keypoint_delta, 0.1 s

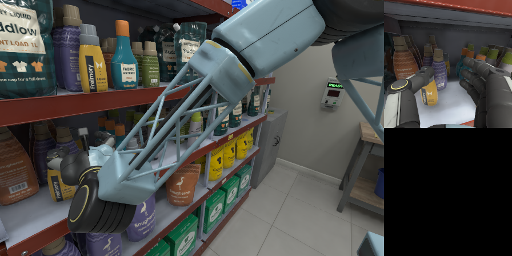R -298 255 467, -59 5 81, 81 1 59, 63, tips 0 -45 176, 30 42 178, 0 42 178, -30 42 178. Base. Camera 444, 2 35 94, 100 -6 0

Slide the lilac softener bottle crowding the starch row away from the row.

R445500489503500506515500505t500500500i500500500m500500500r500500500 B500500500
